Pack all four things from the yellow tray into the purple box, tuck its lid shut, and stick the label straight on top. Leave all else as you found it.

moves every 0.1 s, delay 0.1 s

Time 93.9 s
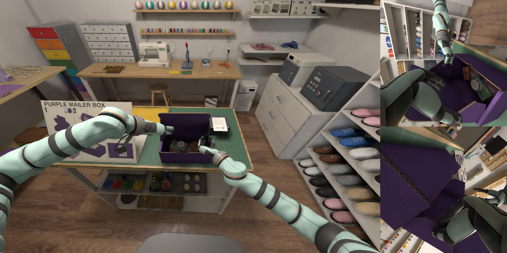C544 R520615350503500600400498503000t513520604i516530600m504531601e597614258 L474596341501578563400503497060t513497605i517424605m503424605e388576280 E503541

L509449482500497494500
L514451485501495491500
L518458488502493487500
L520466492502491484500
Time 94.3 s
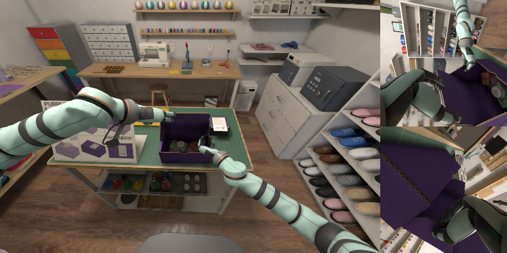C544 R520615350503500600400498503000t513520604i516530600m504531601e597614258 L479574334505577564402514490060t513497605i517424605m503424605e387564283 E503541

L521471495503491484500
L522476496503491484500
L521480497503491484500
L521482498503491484500
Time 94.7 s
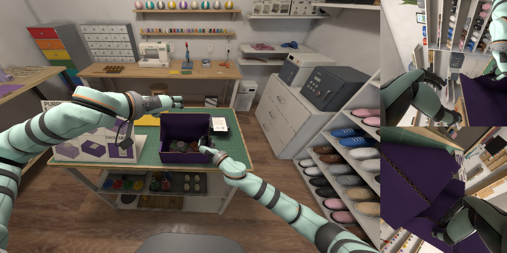C544 R520615350503500600400498503000t513520604i516530600m504531601e597614258 L489563332514572568410538478060t513497605i517424605m503424605e393566289 E503541

L521483498503491484500
L521484498503491484500
L521485498503491484500
L521485499503491484500
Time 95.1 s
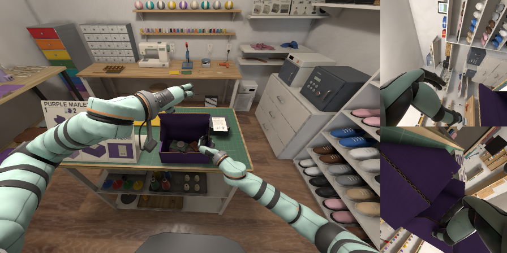C544 R520615350503500600400498503000t513520604i516530600m504531601e597614258 L498556332520565573426559468060t513497605i517424605m503424605e405574296 E503541

L521485499503491485500
L521486499503491485500
Rt504527491i497485488m500496497 L521487500503491484500
L520489503503491484500
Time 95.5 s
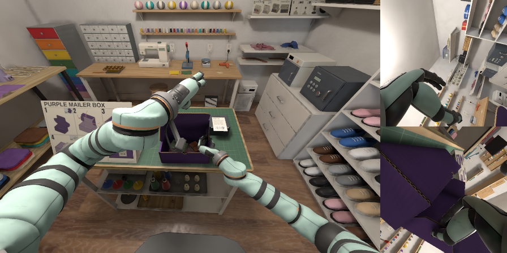C544 R520615350503500600400498503000t513520604i516530600m504531601e597614258 L508549332524557579447576462060t513497605i517425605m503424605e422583301 E503541

L519492507503491484500
L517499514503491485500
L513508525503491486500e514510496
L508517534502492487500e502508496
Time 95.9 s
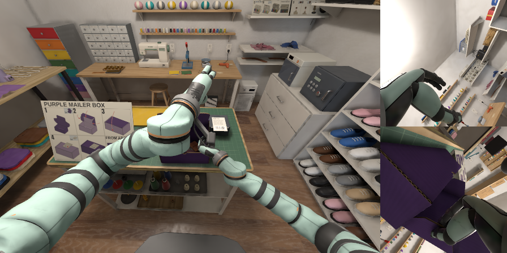C544 R520615350504500600400498504000t513520604i516529600m504530600e596614258 L516548338525548584472587459060t513497605i517425605m503424605e437590301 E503541

L503525539502495490500e494507495
L499530536502497494500e490507494
L497533525501498496500e490509493
L497529511e493511492
